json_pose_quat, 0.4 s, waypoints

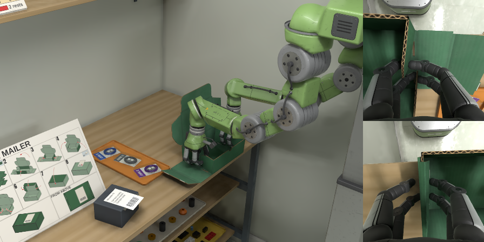R 493 -127 30, 0 0 -100, 2 100 0, 27, tips 19 -24 147, 18 19 147, -18 19 147, -18 -11 147. L 507 117 22, 0 5 -100, 1 100 5, 0, tips 19 -20 127, 18 -37 149, -18 -22 148, -18 -7 134. Base. Camera -438 1439 1091, 54 -70 -47, -78 -62 3
{"right": {"position": [0.493, -0.127, 0.030], "rotation": [0.001, -0.011, -1.000, 0.000], "gripper": 0.027, "thumb": [0.019, -0.024, 0.147], "index": [0.018, 0.019, 0.147], "middle": [-0.018, 0.019, 0.147], "ring": [-0.018, -0.011, 0.147]}, "left": {"position": [0.507, 0.117, 0.022], "rotation": [0.002, -0.005, -1.000, -0.026], "gripper": 0.000, "thumb": [0.019, -0.020, 0.127], "index": [0.018, -0.037, 0.149], "middle": [-0.018, -0.022, 0.148], "ring": [-0.018, -0.007, 0.134]}, "base": [0.000, 0.000, 0.000]}

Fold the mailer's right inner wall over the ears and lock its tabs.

{"right": {"position": [0.493, -0.127, 0.029], "gripper": 0.000, "thumb": [0.019, 0.004, 0.135], "index": [0.018, -0.019, 0.126], "middle": [-0.018, -0.019, 0.126], "ring": [-0.018, 0.026, 0.124]}, "left": {"position": [0.505, 0.117, 0.018], "rotation": [0.001, -0.002, -0.999, -0.037], "thumb": [0.019, -0.029, 0.116], "index": [0.018, -0.018, 0.147], "middle": [-0.018, -0.004, 0.142], "ring": [-0.018, -0.018, 0.124]}, "base": [0.000, 0.000, 0.001]}
